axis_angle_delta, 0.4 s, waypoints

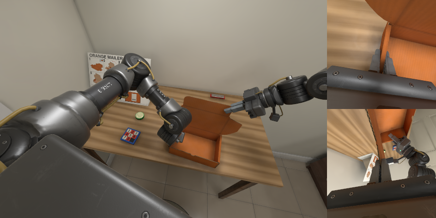R 566 -39 258, -11 70 -71, -99 -14 2, 2. L 475 151 44, 50 6 -87, 12 -99 0, 9. Base. Head 27 49. Camera 120 35 686, 58 29 -76, 45 -89 0

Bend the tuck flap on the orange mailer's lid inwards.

right position: 0.6 0.0 -0.2; rotation: 0.10 -0.99 -0.01 10.2; gripper: 0.0
left position: 0.0 0.0 -0.1; rotation: 0.86 0.31 -0.39 0.1; gripper: 0.7
base: 0.0 0.0 0.0
